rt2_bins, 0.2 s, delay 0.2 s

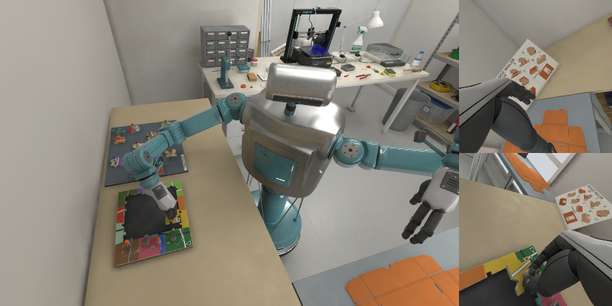R 607 -173 874, 0 1 -100, 18 98 1, 3, tips 15 33 124, 16 58 125, 7 44 65. L 360 422 1126, 0 0 -100, -100 0 0, 96, tips 15 12 123, 21 -106 124, 4 -106 125. Base. Camera 863 223 1578, -62 -40 -68, -58 81 5

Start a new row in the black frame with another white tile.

0 128 128 124 128 128 128 255 128 128 128 128 128 128 128 128 128 128 128 128 128 128 128 0 128 128 128 128 128 128 128 128 128 128 128 128
